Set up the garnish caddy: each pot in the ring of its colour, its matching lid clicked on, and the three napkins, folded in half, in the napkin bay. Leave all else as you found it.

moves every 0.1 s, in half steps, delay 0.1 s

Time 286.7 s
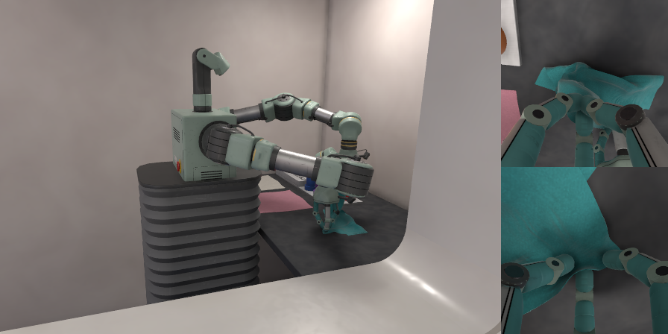C514 R567626540500600500411500455016t500481646i524514646m500500645e566561470 L592598567501600500581499442000t500502646i506495648m491494642e533525606

Rt500518491i477486487m520488482
Ri482489490m517489485
hold
hold
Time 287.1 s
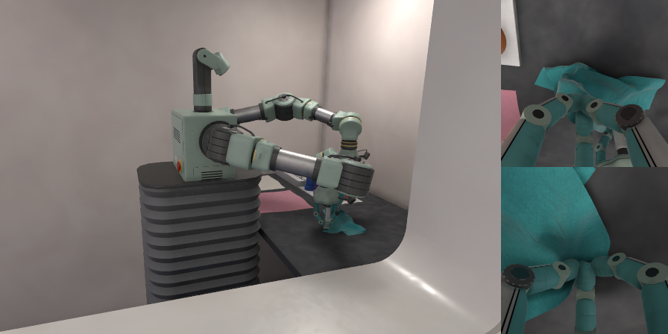C514 R567626540500600500411500455008t500487643i515507642m506498641e566561470 L592598567501600500581499442000t500502646i506495648m491494642e533525606

Rt500515492
R498498500i483491490m516489485
R502494500 L496496503
R504488499500498498500 L495492505500498500500
R510480499502498498500 L495486509500496498500
R514472498502496498500i482491490m516489485 L494482511
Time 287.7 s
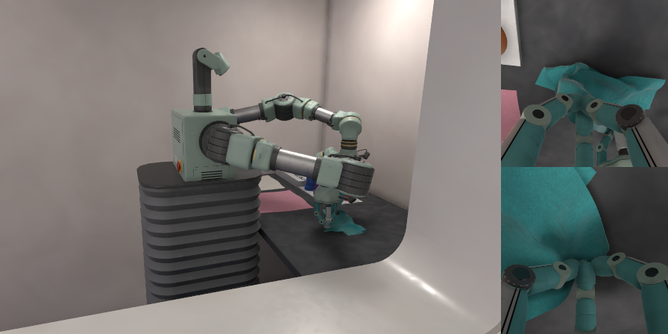C514 R568625540500600500411500455008t500488644i515507642m507498641e566561470 L592598567501600500582499442000t500502646i506495648m491494642e533525606

R518462497502496498500t500515492 L494478515500496498500
R522454497501494496500 L494474515499494496500
R525446494501492496500m516489485 L493468519499492496500
R531440493501492496500t500516492 L493464521499492494500
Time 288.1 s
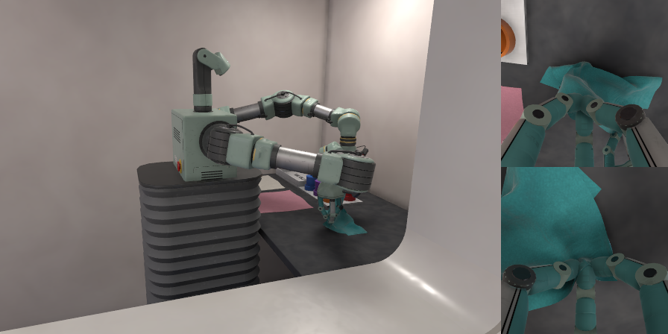C514 R571619539502600501412502452007t500488644i514507643m507497641e566557469 L592594569502600500583498445000t500502646i506495648m491494642e533522609

R533436493501492496500 L493464523499492496500
R535434493501492494500t500516491 L493464521499492494500
R535434493501490494500t500516491i482490489m516488484 L495462521499492494500
R535434493501490494500 L495462523499492494500
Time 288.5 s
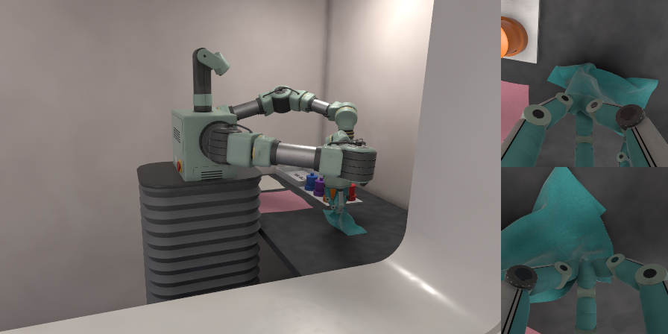C514 R577609538504600502415505448007t500489644i513507643m508498641e566550467 L591589573505600499586495449000t500502646i506495648m491494642e531518613

R534434495499490494500 L495462523499492494500
R534434495499492494500 L495462523499492494500
R534434499501492494500 L495462521499492494500
R535434503501490492500 L497460521501490492500
